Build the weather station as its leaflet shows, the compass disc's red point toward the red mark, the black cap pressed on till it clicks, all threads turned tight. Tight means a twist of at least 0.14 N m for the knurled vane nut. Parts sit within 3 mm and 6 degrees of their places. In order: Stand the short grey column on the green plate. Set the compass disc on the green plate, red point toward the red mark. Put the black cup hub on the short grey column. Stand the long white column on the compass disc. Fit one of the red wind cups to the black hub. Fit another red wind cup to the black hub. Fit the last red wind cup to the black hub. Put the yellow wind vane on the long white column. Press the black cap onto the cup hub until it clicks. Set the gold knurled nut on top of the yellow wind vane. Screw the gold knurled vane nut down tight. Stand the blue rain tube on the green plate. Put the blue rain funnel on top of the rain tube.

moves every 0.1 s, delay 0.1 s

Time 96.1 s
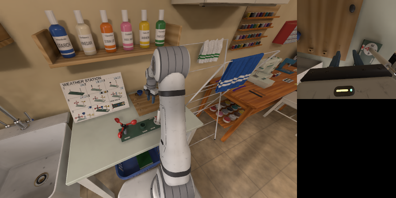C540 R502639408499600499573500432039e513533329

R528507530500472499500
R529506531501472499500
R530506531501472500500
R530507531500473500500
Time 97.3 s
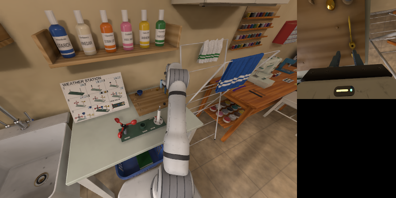C540 R542650450500600500592500540039e531568362

R505505506
hold
hold
hold
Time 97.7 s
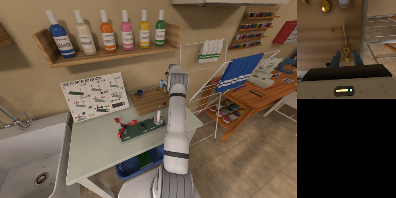C540 R544652453500600500590500543039e532570363

hold
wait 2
R500507500500499500500
R500514500
R500518500
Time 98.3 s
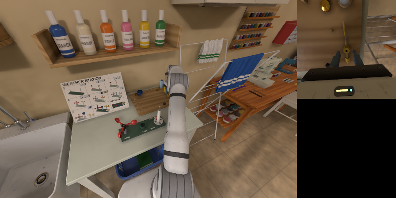C540 R544654453500600500590500544039e532570364

R500517500
R500514500
R500510500
hold
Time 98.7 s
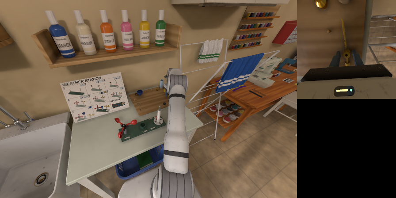C540 R544661453500600500590500544039e532573365

hold
R500499500500500500461
hold
hold
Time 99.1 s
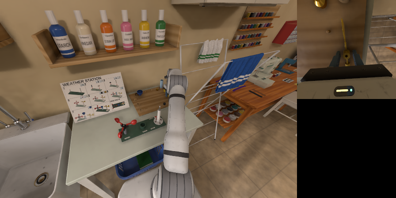C540 R544662453500600500590500544039e532574365

hold
hold
hold
hold
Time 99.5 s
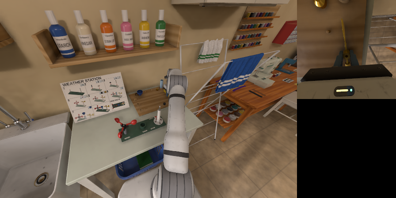C540 R544662453500600500590500544021e532574365

hold
R500493499501501500500
R500484497501503500500
R497473490500507500500
R493466482499513500500
R489465473500518500500
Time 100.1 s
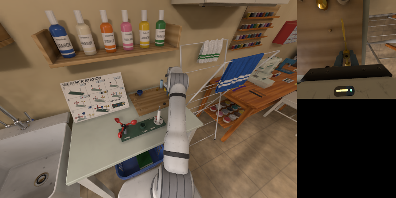C540 R543653450500600500593500537021e531565360

R487467467500521500500
R486471463499523500500
R486475463499525500500
R485478462499526500500
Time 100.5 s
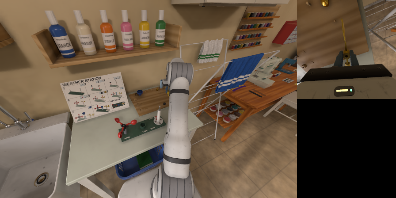C540 R538641438500600501600500509021e528551350

R485479462499526501500
R485481462499526501500
R486482463499527500500
R485483462499527500500
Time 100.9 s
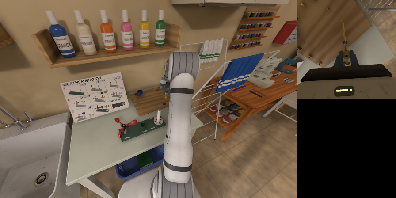C540 R532632421500600500595500470021e525537335

R485483461500526500500
R485484460500526500500
R484484460499525501500
R483485458499524501500
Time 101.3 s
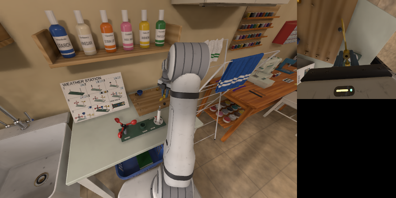C540 R526625404500600500576500435021e522527319

R483486457499523500500
R484488459499519500500
R486491465499515500500
R490497475500510500500
